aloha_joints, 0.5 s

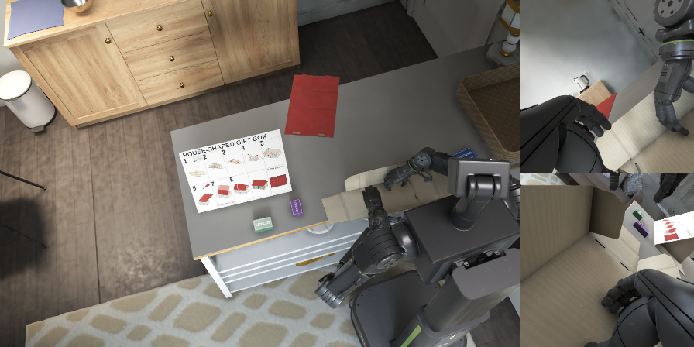R joints 26 28 -49 82 69 -58 -58, 448 -85 755, 1 0 -100, 12 99 0, 44, tips 13 11 104, 18 68 106, 3 67 105, -11 68 102, -23 70 92. L joints -3 34 -53 125 -36 -53 68, 384 53 858, 43 -18 -88, -88 15 -46, 54, tips 13 -6 105, 18 -73 106, 3 -72 105, -11 -73 102, -23 -75 92. Torso joints 773. Base. Camera -323 552 2518, 51 -6 -86, -30 -95 -12
[-0.048, 0.589, -0.929, 2.174, -0.625, -0.925, 1.186, 0.67, 0.013, -0.006, 0.105, 0.018, -0.073, 0.106, 0.003, -0.072, 0.105, -0.011, -0.073, 0.102, -0.023, -0.075, 0.092, 0.450, 0.495, -0.851, 1.426, 1.202, -1.011, -1.008, 0.55, 0.013, 0.011, 0.104, 0.018, 0.068, 0.106, 0.003, 0.067, 0.105, -0.011, 0.068, 0.102, -0.023, 0.070, 0.092, 0.773, 0.000, 0.000, 0.000]

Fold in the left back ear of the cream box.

[0.525, 0.519, -0.912, 1.799, 0.278, -1.070, 0.739, 0.67, 0.013, -0.006, 0.105, 0.017, -0.074, 0.105, 0.003, -0.073, 0.105, -0.011, -0.073, 0.103, -0.023, -0.075, 0.092, 0.453, 0.481, -0.865, 1.394, 1.181, -1.011, -1.007, 0.59, 0.013, 0.011, 0.104, 0.019, 0.072, 0.106, 0.003, 0.068, 0.106, -0.011, 0.068, 0.103, -0.023, 0.069, 0.091, 0.772, 0.000, 0.000, 0.000]
